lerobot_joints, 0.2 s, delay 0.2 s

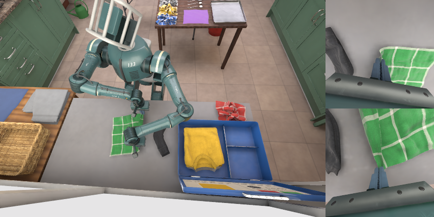R joints 105 -13 -104 96 103 -71 92, 280 145 829, 0 1 -100, 25 -97 -1, 2. L joints 81 42 -81 94 -96 93 66, 496 201 828, 0 -1 -100, 26 -97 1, 2. Torso joints 279. Base. Camera 638 452 1725, -42 -18 -89, -31 95 -5
{"right_j1.pos": 105.0, "right_j2.pos": -13.5, "right_j3.pos": -103.7, "right_j4.pos": 96.2, "right_j5.pos": 102.9, "right_j6.pos": -71.4, "right_j7.pos": 91.5, "right_grip.pos": 1, "left_j1.pos": 81.4, "left_j2.pos": 42.4, "left_j3.pos": -81.3, "left_j4.pos": 93.9, "left_j5.pos": -96.0, "left_j6.pos": 92.7, "left_j7.pos": 65.7, "left_grip.pos": 2, "t1.pos": 278.7, "forward.pos": 0.0, "left.pos": 0.0, "turn_left.pos": 0.0}

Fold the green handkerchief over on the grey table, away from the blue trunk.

{"right_j1.pos": 106.6, "right_j2.pos": -10.2, "right_j3.pos": -103.2, "right_j4.pos": 98.6, "right_j5.pos": 104.1, "right_j6.pos": -71.6, "right_j7.pos": 88.3, "right_grip.pos": 2, "left_j1.pos": 82.5, "left_j2.pos": 40.7, "left_j3.pos": -80.9, "left_j4.pos": 92.4, "left_j5.pos": -95.4, "left_j6.pos": 93.8, "left_j7.pos": 67.9, "left_grip.pos": 0, "t1.pos": 279.9, "forward.pos": -0.2, "left.pos": 0.0, "turn_left.pos": 0.0}
